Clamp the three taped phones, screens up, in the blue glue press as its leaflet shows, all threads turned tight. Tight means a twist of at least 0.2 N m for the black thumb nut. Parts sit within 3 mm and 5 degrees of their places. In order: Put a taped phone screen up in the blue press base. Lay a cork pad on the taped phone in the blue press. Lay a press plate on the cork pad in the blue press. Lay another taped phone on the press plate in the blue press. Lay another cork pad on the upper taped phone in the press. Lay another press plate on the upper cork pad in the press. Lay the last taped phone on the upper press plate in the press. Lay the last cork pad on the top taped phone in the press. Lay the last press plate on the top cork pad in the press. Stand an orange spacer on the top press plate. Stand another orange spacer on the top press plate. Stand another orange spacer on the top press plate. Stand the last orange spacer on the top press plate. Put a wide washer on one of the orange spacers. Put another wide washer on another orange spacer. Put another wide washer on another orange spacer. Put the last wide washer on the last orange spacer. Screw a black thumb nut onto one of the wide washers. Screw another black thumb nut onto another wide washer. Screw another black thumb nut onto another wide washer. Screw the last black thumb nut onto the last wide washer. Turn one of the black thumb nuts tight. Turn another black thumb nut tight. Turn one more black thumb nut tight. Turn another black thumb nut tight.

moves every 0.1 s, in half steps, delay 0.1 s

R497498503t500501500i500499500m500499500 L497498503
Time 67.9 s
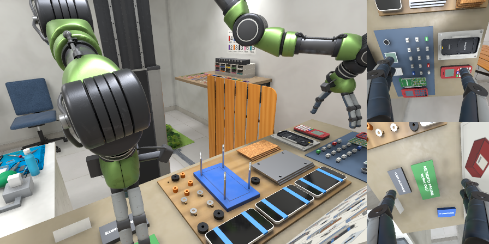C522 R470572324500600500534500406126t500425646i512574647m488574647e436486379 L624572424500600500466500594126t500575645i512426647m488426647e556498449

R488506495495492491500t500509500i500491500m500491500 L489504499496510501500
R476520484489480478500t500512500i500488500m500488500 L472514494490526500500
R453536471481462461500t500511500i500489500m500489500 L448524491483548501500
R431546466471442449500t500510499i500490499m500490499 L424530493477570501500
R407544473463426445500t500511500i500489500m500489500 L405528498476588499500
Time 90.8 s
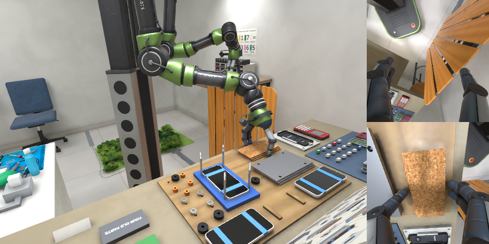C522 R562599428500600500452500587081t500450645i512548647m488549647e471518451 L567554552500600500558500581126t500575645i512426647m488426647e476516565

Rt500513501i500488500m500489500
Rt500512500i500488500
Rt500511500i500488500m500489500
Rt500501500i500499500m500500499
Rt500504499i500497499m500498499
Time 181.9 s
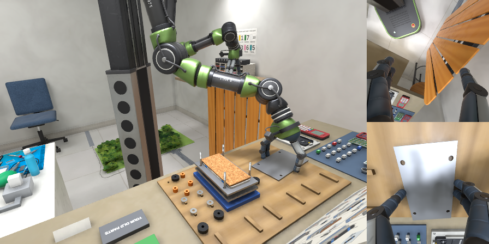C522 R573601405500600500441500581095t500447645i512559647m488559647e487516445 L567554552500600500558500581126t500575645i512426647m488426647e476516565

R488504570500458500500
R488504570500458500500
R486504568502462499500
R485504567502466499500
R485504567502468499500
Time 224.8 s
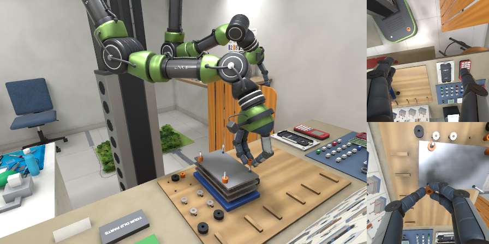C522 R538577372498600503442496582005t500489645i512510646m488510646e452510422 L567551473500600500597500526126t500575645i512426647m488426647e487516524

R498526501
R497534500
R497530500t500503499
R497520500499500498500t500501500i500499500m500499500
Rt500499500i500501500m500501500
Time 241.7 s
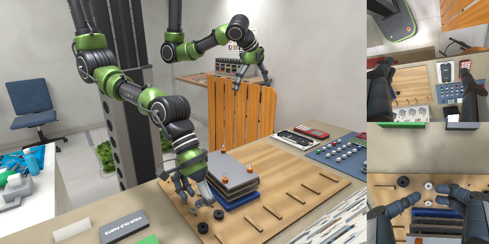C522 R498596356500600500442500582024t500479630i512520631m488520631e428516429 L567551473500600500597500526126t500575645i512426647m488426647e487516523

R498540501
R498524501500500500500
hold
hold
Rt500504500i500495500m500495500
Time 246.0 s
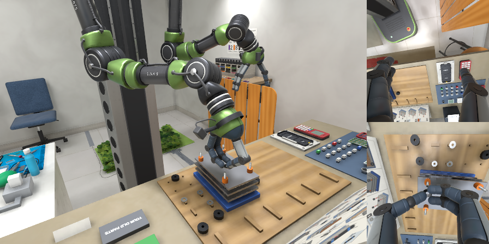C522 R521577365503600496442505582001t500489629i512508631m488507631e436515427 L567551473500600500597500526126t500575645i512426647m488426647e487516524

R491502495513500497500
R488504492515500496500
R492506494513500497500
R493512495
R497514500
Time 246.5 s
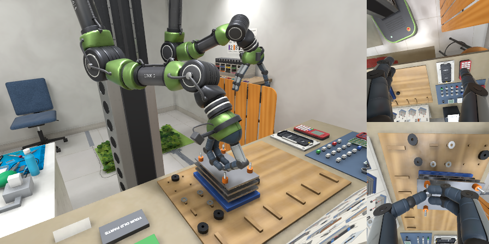C522 R519578364505600503443500582001t500489629i512508631m488507631e436515426 L567551473500600500597500526126t500575645i512426647m488426647e487516524

R498518501
R498516501
R498512501
hold
hold
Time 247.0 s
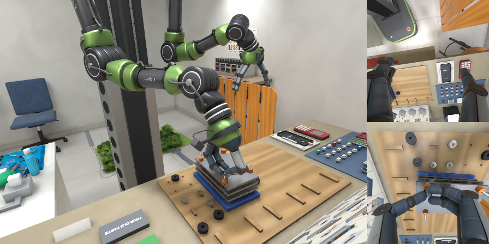C522 R519581364505600504443499582001t500489629i512508631m488507631e437515425 L567551473500600500597500526126t500575645i512426647m488426647e487516524

hold
R498506501
R498512501t500501499i500499499m500500499
R498516501t500498500i500503500m500504500
R498516501t500497500i500505500m500505500
Rt500493501i500508500m500509500
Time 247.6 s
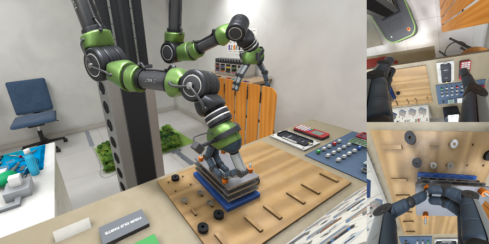C522 R519583364505600504443499582003t500489629i512509630m488509631e437515425 L567551473500600500597500526126t500575645i512426647m488426647e487516524

hold
Rm500504500
Rt500499500
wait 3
R498478501
R496458501t500496500i500504500m500504500
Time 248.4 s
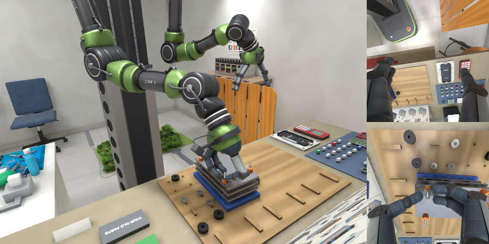C522 R519584364505600504443499582016t500483630i512516631m488516631e437515425 L567551473500600500597500526126t500575645i512426647m488426647e487516524

R496446501500498500500
R489454499
R472480497497494503500
R452510495495490504500
R447546495494486505500
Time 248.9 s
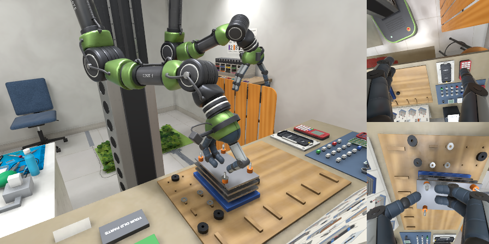C522 R518576363504600504442499581024t500479630i512520631m488519631e435515426 L567551473500600500597500526126t500575645i512426647m488426647e487516524

R452570495494486505500
R467576498494488505500
R483566501495492504500
R494540502
R498518501
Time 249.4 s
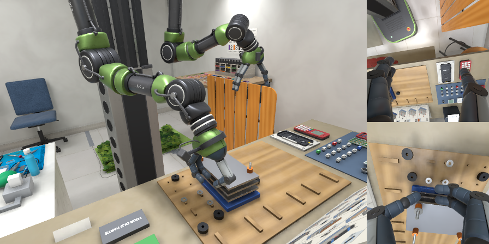C522 R510588362501600500435500576024t500479630i512520631m488520631e431516428 L567551473500600500597500526126t500575645i512426647m488426647e487516524

R500504500500498500500
hold
hold
hold
hold
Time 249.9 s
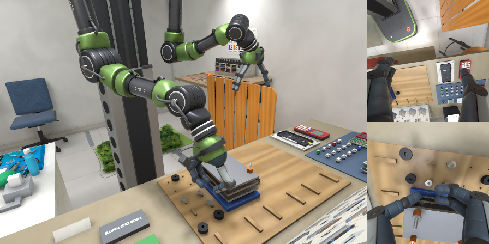C522 R510591362500600500434500575024t500479630i512520631m488520631e432516428 L567551473500600500597500526126t500575645i512426647m488426647e487516524

R498518501
R498536501
R497552503
R498556501
R498550501
R498540501
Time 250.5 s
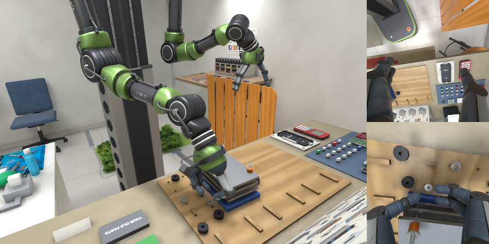C522 R510598362500600500434500575024t500479630i512520631m488520631e433515426 L567551473500600500597500526126t500575645i512426647m488426647e487516524

R498524501
hold
hold
Rt500505500i500496500m500496500
Ri500495500m500495500
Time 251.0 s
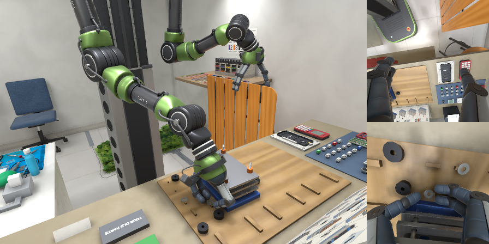C522 R510603362500600500434500575024t500479630i512520631m488520631e435515425 L567551473500600500597500526126t500575645i512426647m488426647e487516524

Rt500505500i500495500m500495500
Rt500505500i500495500m500495500
Rt500505500i500495500m500495500
Rt500505500i500495500m500495500
Rt500499500i500495500m500495500
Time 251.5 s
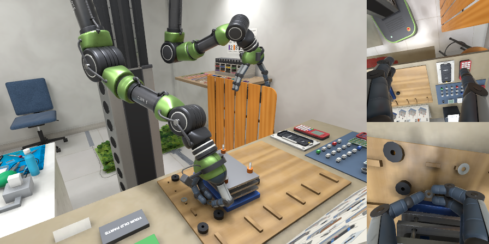C522 R510603362500600500434500575010t500486630i512513631m488513631e435515425 L567551473500600500597500526126t500575645i512426647m488426647e487516524

Ri500495500m500495500
Ri500495500m500495500
Ri500495500m500495500
Rt500503499i500500499m500499499
Rt500505498i500500499
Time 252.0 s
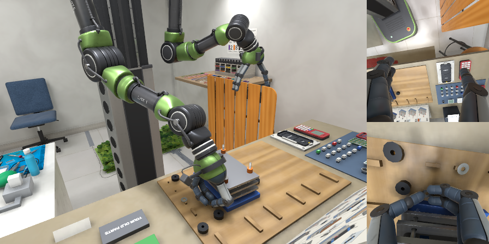C522 R510603362500600500434500575004t500485630i512507631m488506631e435515425 L567551473500600500597500526126t500575645i512426647m488426647e487516524

hold
Rt500504499i500498499m500498499
hold
Rt500503499
hold
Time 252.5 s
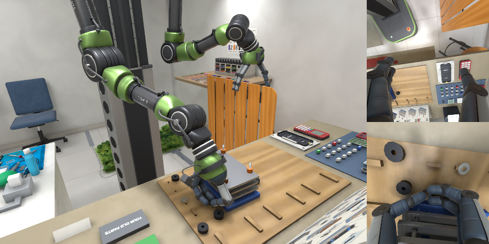C522 R510603362500600500434500575002t500488629i512508630m488507631e435515425 L567551473500600500597500526126t500575645i512426647m488426647e487516524

hold
R497500503
R497498503
R497496503
R497492503
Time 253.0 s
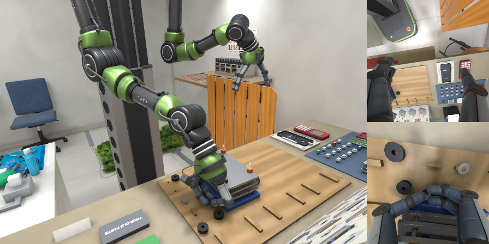C522 R510603362500600500434500575002t500488629i512507630m488506630e435515425 L567551473500600500597500526126t500575645i512426647m488426647e487516524

R497472503
R497448503499500498500
R498416501
R499394506
R498384523499500498500
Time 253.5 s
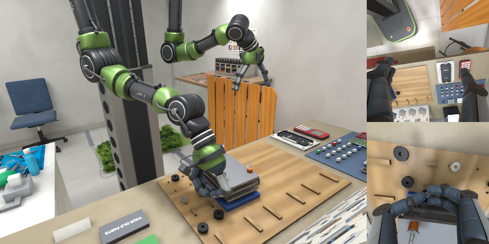C522 R510594362501600500434501575001t500488629i512507630m488506630e432516427 L567551473500600500597500526126t500575645i512426647m488426647e487516524

R494388549496500498500
R492412582
R490440607496500498500
R488466621
R487486620499500498500
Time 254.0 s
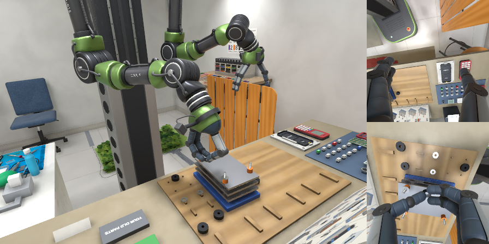C522 R509576376502600497434504575001t500488629i512507630m488506630e424517435 L567551473500600500597500526126t500575645i512426647m488426647e487516524

R491502596
R492516566500500497500
R495516535
hold
hold
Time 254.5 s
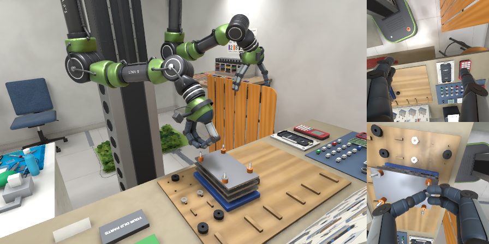C522 R507577391503600496434505575001t500488629i512507630m488506630e415518440 L567551473500600500597500526126t500575645i512426647m488426647e487516523

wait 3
R498498501
hold
hold
R494500499503500500500
R492502496505500503500
R491504495507500505500
R492506496507500505500
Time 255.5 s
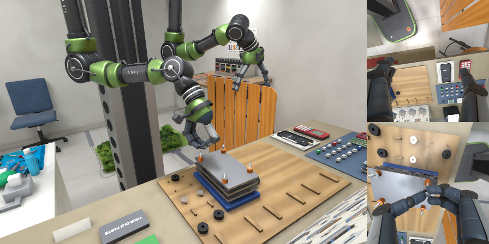C522 R507577391503600498434504575001t500488629i512507630m488506630e414518440 L567551473500600500597500526126t500575645i512426647m488426647e487516523

R494510499
R496514501
R497518503
R497518503
R498514501
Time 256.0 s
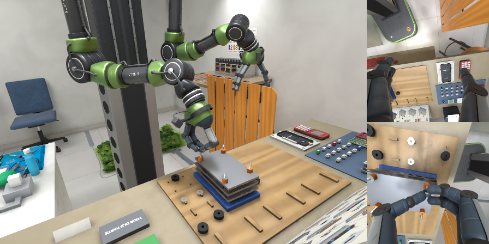C522 R506579391501600501434500575001t500488629i512507630m488506630e416518440 L567551473500600500597500526126t500575645i512426647m488426647e487516523

hold
hold
hold
hold
R497504503m500499499
R497510503t500500499i500502500m500503500
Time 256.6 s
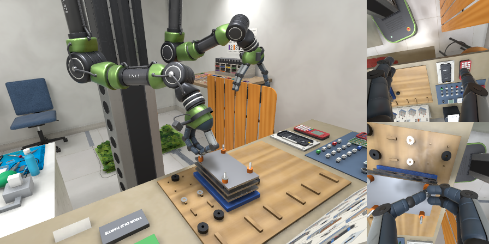C522 R506581391501600501434500575001t500488629i512507630m488506630e416518440 L567551473500600500597500526126t500575645i512426647m488426647e487516523

R498516501t500498500i500506500m500507500
R498516501
Rt500494501i500508500m500508500
Rt500494501
Rt500497500
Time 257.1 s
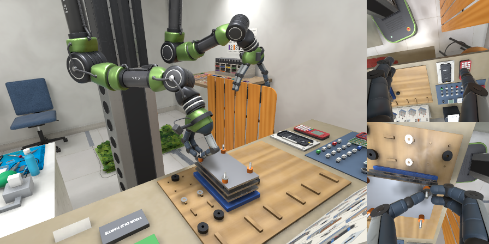C522 R506584391501600501434500575012t500485629i512514630m488514630e416518440 L567551473500600500597500526126t500575645i512426647m488426647e487516523

hold
hold
R497480500
R497460500t500496500i500504500m500504500
R499446498
R498448494500502500500
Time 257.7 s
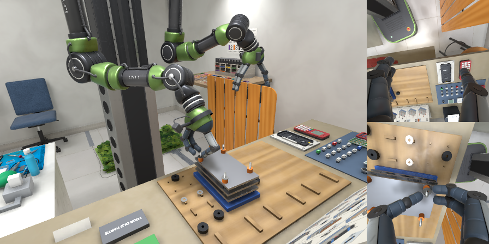C522 R506582391501600501434500575017t500482629i512517630m488516630e416518440 L567551473500600500597500526126t500575645i512426647m488426647e487516523

R495466478500506500500
R493486457500510500500
R490508431500518500500
R488528414498522501500
R489554418498526501500
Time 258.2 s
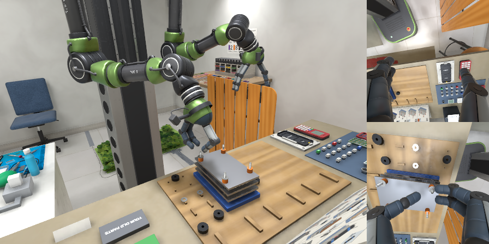C522 R505576385501600501437500578024t500479629i512520630m488520630e417518439 L567551473500600500597500526126t500575645i512426647m488426647e487516523

R490574438498524501500
R492574465498518501500
R496560485497512500500
R497538497
hold
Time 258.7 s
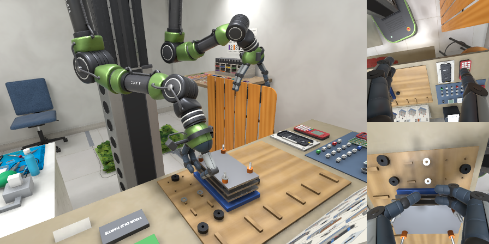C522 R504588373500600501450499587024t500479629i512520630m488520630e424517435 L567551473500600500597500526126t500575645i512426647m488426647e487516523

hold
hold
hold
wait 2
R498516501
R498534501
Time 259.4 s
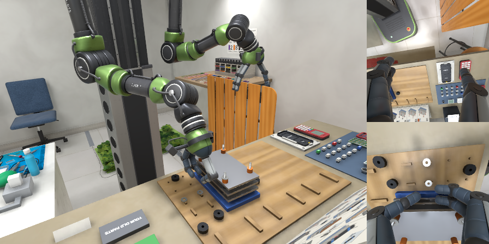C522 R504591373500600500451500587024t500479629i512520630m488520630e424517435 L567551473500600500597500526126t500575645i512426647m488426647e487516523

R498552501
R500556500
R498552501
R498540501500502500500
R498524501
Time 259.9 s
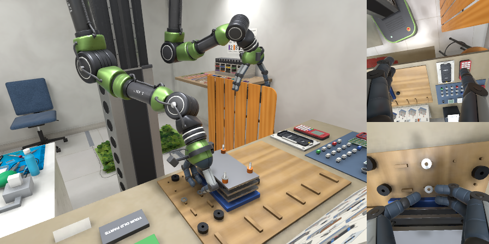C522 R504600373500600500451500587024t500479629i512520630m488520630e426517433 L567551473500600500597500526126t500575645i512426647m488426647e487516523

hold
R498504501500500500500
Rt500504500i500496500m500496500
Rt500505500m500495500
R498498501i500496500
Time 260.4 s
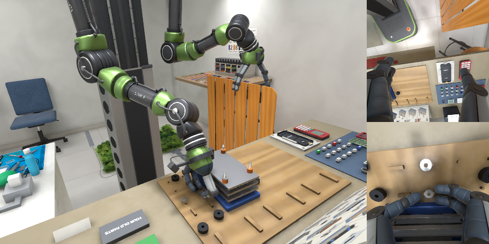C522 R504603373500600500451500587023t500479629i512520630m488519630e427517432 L567551473500600500597500526126t500575645i512426647m488426647e487516523

Rt500505500i500495500m500495500
Rt500505500m500495500
Rt500505500i500496500m500495500
Rt500502500i500495500m500495500
Rt500499500m500495500
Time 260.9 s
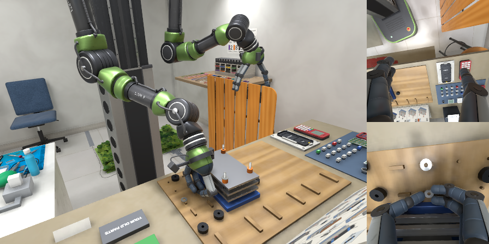C522 R504603373500600500451500587009t500487629i512513630m488512630e427517432 L567551473500600500597500526126t500575645i512426647m488426647e487516524

Ri500495500m500495500
Ri500495500m500495500
Ri500495500
Rt500501500i500500499m500500499
Rt500503499i500499499m500499499
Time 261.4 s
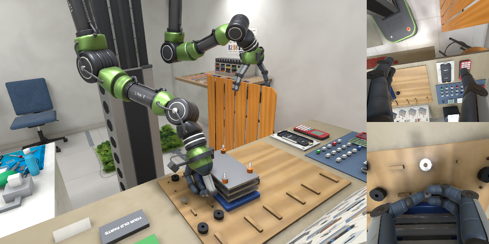C522 R504603373500600500451500587004t500485629i512508631m488506631e427517432 L567551473500600500597500526126t500575645i512426647m488426647e487516523

Rt500505498i500498498m500498498
Rt500503499i500498499m500498499
Rt500503499
Rm500498499
Rm500498499
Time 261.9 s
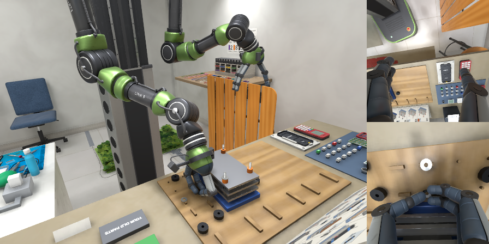C522 R504603373500600500451500587002t500488628i512507630m488506630e427517432 L567551473500600500597500526126t500575645i512426647m488426647e487516523

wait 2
Ri500498499
R498498501
R498496501
R498490501
R498472501
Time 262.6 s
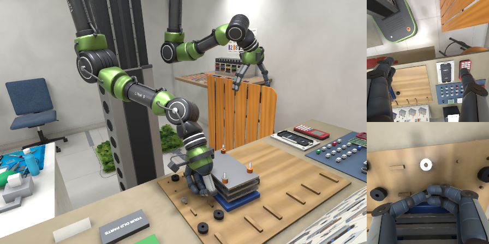C522 R504603373500600500451500587002t500488629i512507630m488506630e427517432 L567551473500600500597500526126t500575645i512426647m488426647e487516523

R498450501
R498422501499500498500
R500400503
R506392513497500500500
R519398526
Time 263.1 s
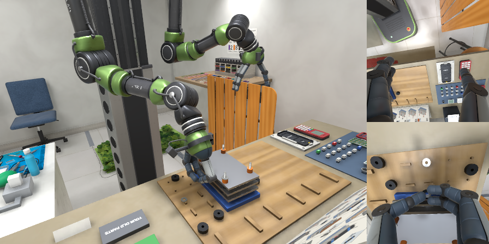C522 R504590373501600499451501587002t500488629i512507630m488506630e424517435 L567551473500600500597500526126t500575645i512426647m488426647e487516523

R538422549497500500500
R556448571
R570466588499500498500
R575474597497500497500
R575478597
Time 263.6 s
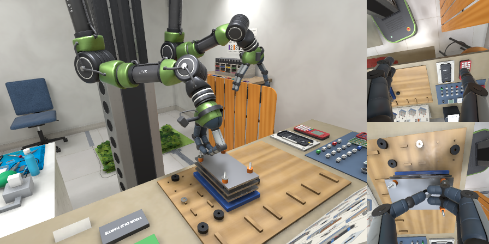C522 R513577385501600497451503587002t500488629i512507630m488506630e424517436 L567551473500600500597500526126t500575645i512426647m488426647e487516523

R569484590
R553498570499500498500
R537512548
R516516526
R506510511
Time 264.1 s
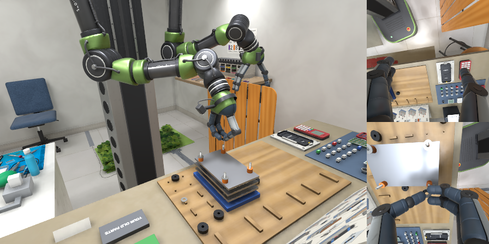C522 R526576400502600496452505587002t500488629i512507630m488506630e431517436 L568551473500600500597500526126t500575645i512426647m488426647e487516523

hold
hold
hold
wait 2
R493500498505500496500
R489502496508500494500
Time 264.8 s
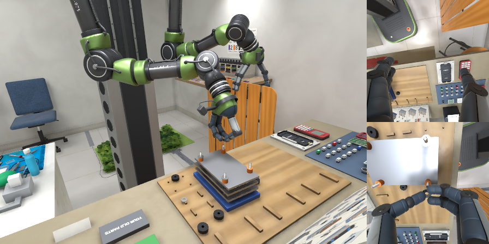C522 R526577400502600496451505587002t500488629i512507630m488506630e432516436 L567551473500600500597500526126t500575645i512426647m488426647e487516523

R486504496511500491500
R487506497509500492500
R492512499
R494516499
R497518500
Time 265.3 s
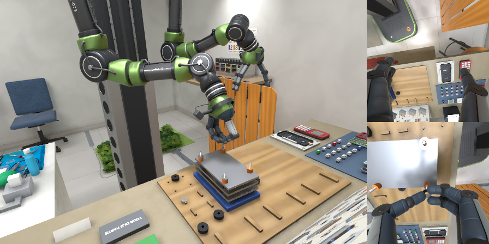C522 R524578400507600502452502588002t500488629i512507630m488506630e429517436 L567551473500600500597500526126t500575645i512426647m488426647e487516523

R498518501
R498512501
hold
hold
hold
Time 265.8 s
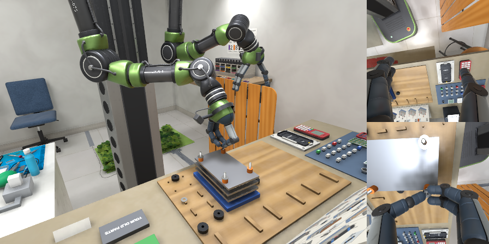C522 R524581400507600502452502588001t500488629i512507630m488506630e429517436 L567551473500600500597500526126t500575645i512426647m488426647e487516523

R498506501i500499499
R498512501t500501500i500501500m500501500
R498516501t500499500i500504500m500505500
R498514501t500497501i500506500m500507500
R497510500t500494501i500508500m500510500
Rt500494501
